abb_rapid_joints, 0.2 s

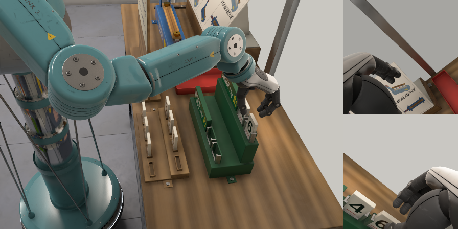R joints 40 49 -45 86 36 -59 40, 551 -371 214, 2 -1 -100, 99 -17 2, 26, tips 15 26 124, 21 67 125, 4 67 125. L joints 96 17 -73 103 61 -102 79, 462 23 497, 0 0 -100, -100 0 0, 96, tips 15 12 123, 21 -106 124, 4 -106 125. Torso joints 524. Base. Camera 206 -844 737, 20 67 -71, 97 -24 5
T_ROB_R: MoveAbsJ [40.1,49.1,-44.7,85.6,35.6,-58.6,39.9], vmax, fine, tool0;
T_ROB_R: g_MoveTo 26.1;
T_ROB_R: Set_thumb [14.9,26.4,124.3];
T_ROB_R: Set_index [21.3,67.5,125.5];
T_ROB_R: Set_middle [4.4,67.5,125.3];
T_ROB_L: MoveAbsJ [96.0,17.0,-73.3,103.2,61.2,-102.0,78.6], vmax, fine, tool0;
T_ROB_L: g_MoveTo 96.0;
T_ROB_L: Set_thumb [15.2,12.0,123.1];
T_ROB_L: Set_index [21.2,-105.7,124.2];
T_ROB_L: Set_middle [4.1,-106.2,125.3];
Set_torso [524.0];
Set_base [0.0,0.0,0.0];

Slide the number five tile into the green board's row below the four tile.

T_ROB_R: MoveAbsJ [36.1,51.7,-44.3,97.1,33.0,-63.6,46.4], vmax, fine, tool0;
T_ROB_R: g_MoveTo 25.9;
T_ROB_R: Set_thumb [14.9,26.0,124.3];
T_ROB_R: Set_index [21.1,68.0,125.7];
T_ROB_R: Set_middle [4.4,67.9,125.4];
Set_base [0.1,0.1,0.0];
